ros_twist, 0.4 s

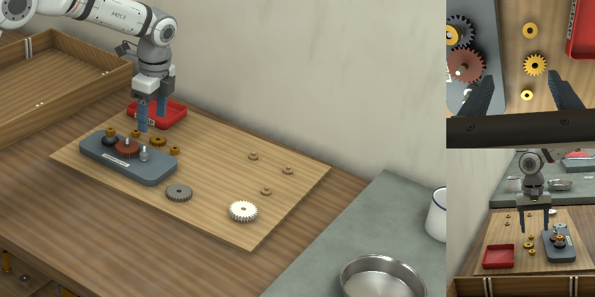R 677 -131 87, 0 1 -100, 99 12 0, 68. Base. Camera -466 -998 948, 72 43 -54, 55 -83 9

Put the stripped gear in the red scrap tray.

twist: {linear: {x: -0.156, y: 0.010, z: 0.013}, angular: {x: 0.00, y: 0.00, z: 0.60}}
gripper: {position: 0.068}
cmd_vel: {linear: {x: 0.000, y: 0.000}, angular: {z: 0.000}}
